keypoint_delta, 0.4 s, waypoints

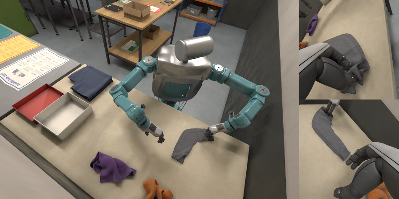R 77 752 321, 0 100 0, 92 0 -40, 60, tips 15 9 125, 21 84 126, 4 84 125. L 478 867 400, 4 100 1, 99 -4 13, 0, tips 14 -41 123, 21 -57 124, 5 -57 124. Base. Camera 1684, 6 79 61, 100 -7 0

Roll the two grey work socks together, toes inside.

R500500500496500501504500498t500500500i500499500m500499500 L470499497550488506560495507t506466481i499523489m500511495 B500500500
